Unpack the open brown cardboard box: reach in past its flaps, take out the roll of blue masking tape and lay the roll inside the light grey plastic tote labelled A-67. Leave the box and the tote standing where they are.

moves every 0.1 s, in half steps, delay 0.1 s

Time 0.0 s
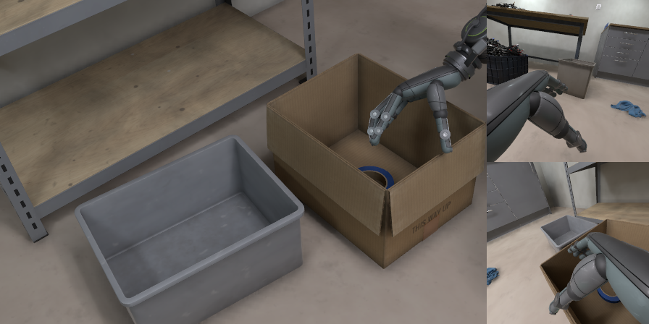C543 R553711480476567429405499531114t518487647i525624648m505625649r485625645l467623622e642641567 L677711272423562512539532586114t518513647i525376648m505376649r485375645l467377622e797657326

hold
R498496501504504502500t500503501i500496501m500496500r500496500l500497501
R496490501512510506500t500507501i500493501m500493500r500493500l500495503
R492484503521518512500t500510501i500491500m500490500r500490500l500493504
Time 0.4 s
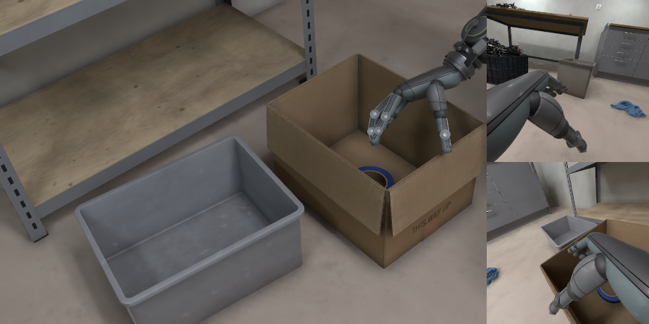C543 R553711480476567430405499531114t518488647i525623649m505624649r485624645l467622623e642641567 L677711272423562512539532586114t518513647i525376648m505376649r485375645l467377622e797657326

R488480504528524517500t500511500i500491500m500490500r500490500
R486478505532528519500t500510500i500490500m500489500r500490500l501494503
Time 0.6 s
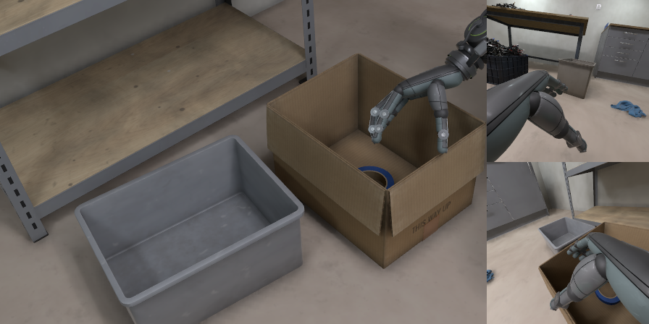C543 R552711481472569434406495534104t518495648i525616650m505617649r485618645l466618625e643643567 L677712272423562512539532586114t518513647i525376648m505376649r485375645l467377622e797657326

R485478506534530519500t500510500i500490500m500489500r500490500l500494502
R483480508536532518500t500510500i500490500m500489500r500489500l500493503
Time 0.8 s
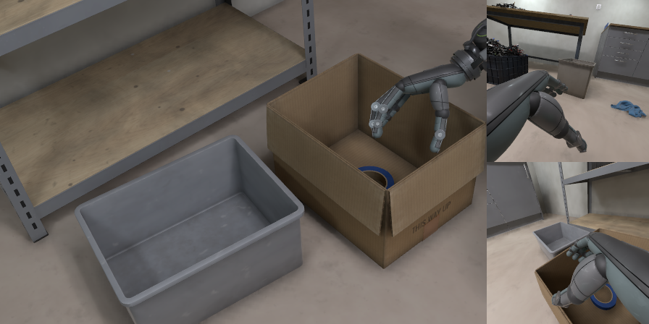C543 R551709481464573442409487540091t518502648i525610649m505611649r485611645l467614627e647648564 L677712272423562512539532586114t518513647i525376648m505376649r485375645l467377622e797657326

R482480509536534518500t500511500i500490500m500490500r500489500l500491502
R482484509538534517500t500510500i500489500m500490500r500489500l500490501
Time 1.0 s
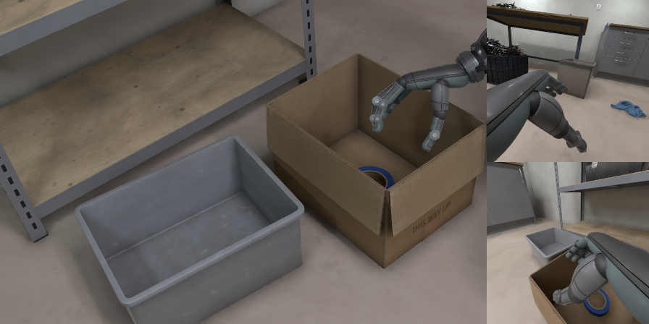C543 R549707483455576452414478546078t518508648i525603649m505603649r485604645l467609629e651656559 L677712272423562512539532586114t518513647i525376648m505376649r485375645l467377622e797657326

R480488510536536515500t500509500i500489500m500489500r500490500l500490500
R478494511537536512500t500508500i500495500m500495500r500495500l500491500
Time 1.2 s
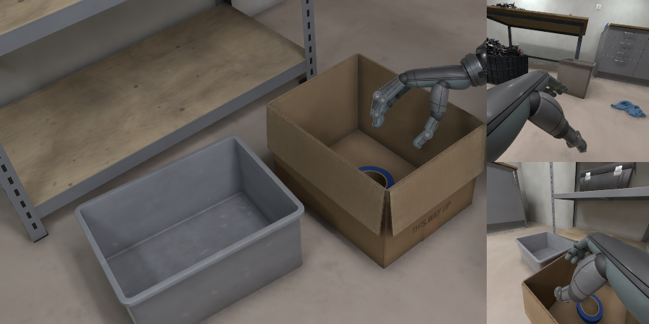C543 R548706484448577464420470551064t518514648i525596649m505597649r485597645l467602630e654665553 L677712272423562512539532586114t518513647i525376648m505376649r485375645l467377622e797657326

R478498514536536511500t500502500i500496500m500495500r500496500l500495500
R476504521536536511500t500503500m500498500l500496500
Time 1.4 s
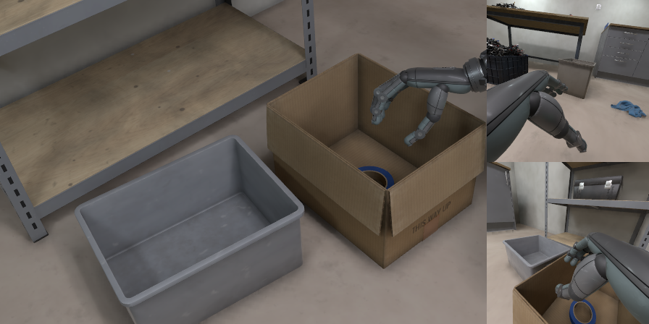C543 R546705485442578477426461555053t518520648i525591649m505591649r485592645l467596630e657674544 L677712272423562512539532586114t518513647i525376648m505376649r485375645l467377622e797657326

R473514530536538511500i500497500
R469530548532540509500t501510498i500494499m500497499
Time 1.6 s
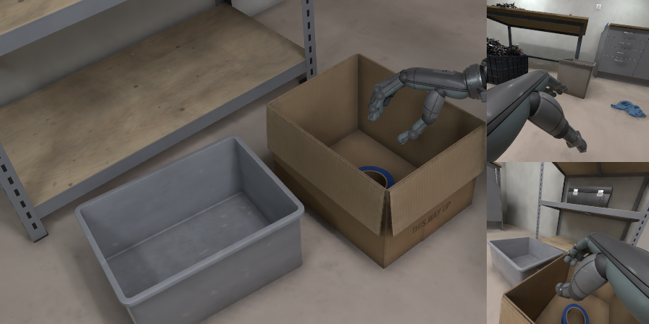C543 R544705487438578491433454558051t518520648i525589649m505589649r485590645l467593630e658682536 L677712272423562512539532586114t518513647i525376648m505376649r485375645l467377622e797657326

R466550568525540504500t500501500i500500499m500499500
R466568588516538495500i500502500m500501500
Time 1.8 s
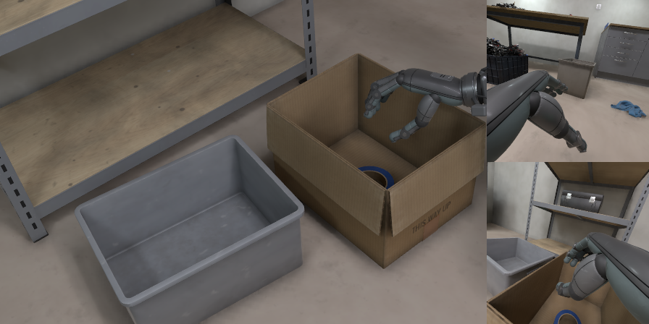C543 R541707491436577504440447560046t518524648i525587649m505588649r485590645l467592630e657688529 L677712272423562512539532586114t518513647i525376648m505376649r485375645l467377622e797657326

R467584602506534485500
R471590602496528475500m500501500
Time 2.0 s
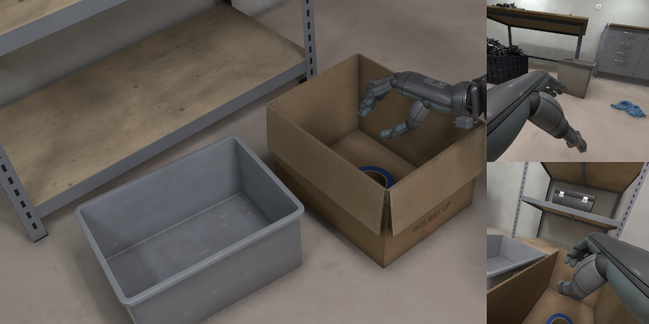C543 R539711497437576515446443563046t518524648i525587649m505588649r485590645l467592630e654690527 L677712272423562512539532586114t518513647i525376648m505376649r485375645l467377622e797657326

R474594592488522464500
R476590575483516458500
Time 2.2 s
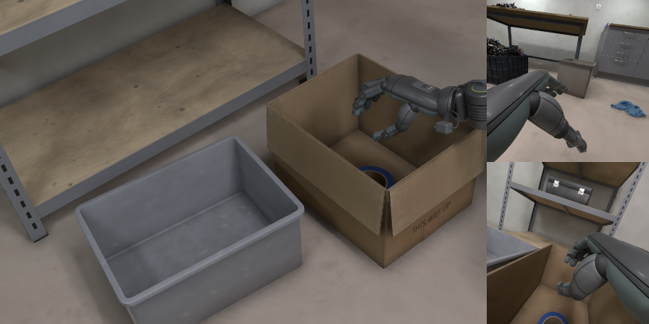C543 R537719506442579520449446567048t518523648i525589649m505589649r485590645l467592630e648688532 L677712272423562512539532586114t518513647i525376648m505376649r485375645l467377622e797657326

R477586560480510453500
R482580549480508453500
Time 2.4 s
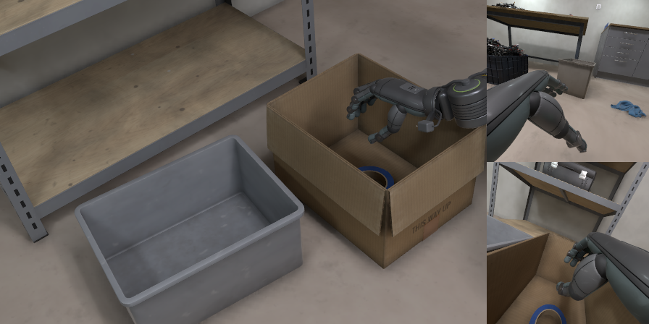C543 R535726512452586519447454572048t518523648i525589649m505589649r485590645l467592630e641684538 L677712272423562512539532586114t518513647i525376648m505376649r485375645l467377622e797657326

R483576540480506450500
R487572532480504450500
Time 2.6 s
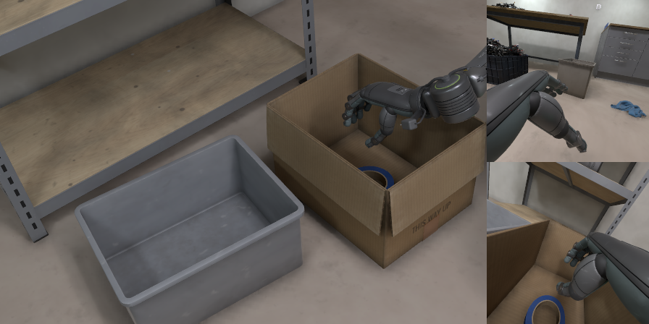C543 R534733516463592515444465575048t518523648i525589649m505589649r485590645l467592630e634680543 L677712272423562512539532586114t518513647i525376648m505376649r485375645l467377622e797657326

R488570527480502450500
R490568523481502452500
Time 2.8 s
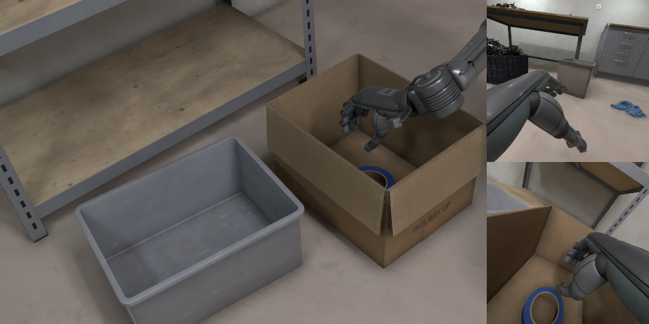C543 R533740519476596510441477577048t518523648i525589649m505589649r485590645l467592630e627676546 L677712272423562512539532586114t518513647i525376648m505376649r485375645l467377622e797657326

R490566520481502454500
R491564514481502462500
